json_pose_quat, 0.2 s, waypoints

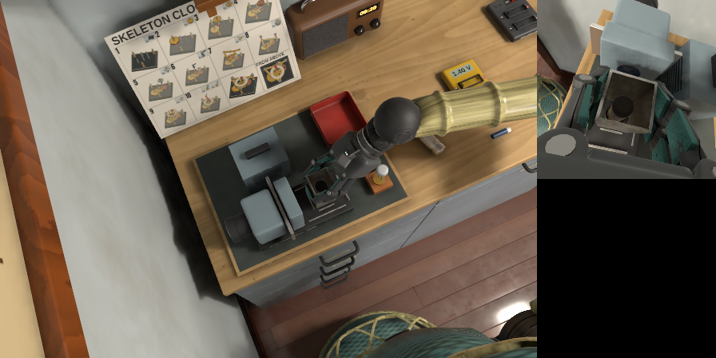R 547 23 147, 0 70 -72, 100 0 0, 50. Camera 251 156 1086, 36 -4 -93, -39 -91 -11
{"arm": {"position": [0.547, 0.023, 0.147], "rotation": [0.265, -0.655, -0.656, -0.266], "gripper": 0.050}}

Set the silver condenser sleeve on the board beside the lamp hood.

{"arm": {"position": [0.547, 0.023, 0.186], "rotation": [0.266, -0.654, -0.656, -0.267], "gripper": 0.039}}
